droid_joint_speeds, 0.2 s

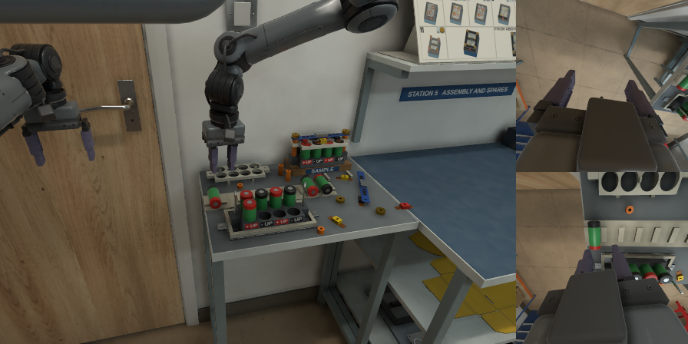R joints 57 47 -93 105 -61 -31 133, 380 -211 119, 8 5 -100, 12 -99 -4, 37. L joints 1 -1 -13 106 -5 -107 18, 418 146 174, 0 0 -100, 0 -100 0, 94. Torso joints 583. Base. Camera -325 -77 507, 83 -27 -49, -30 -95 2

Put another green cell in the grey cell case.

[0.17, -0.87, -0.11, -1.50, -0.49, 1.04, 0.20, 0.61, -0.01, 0.00, -0.01, -0.01, 0.00, 0.01, 0.01, 0.00, 0.003, 0.000, 0.000, 0.00]
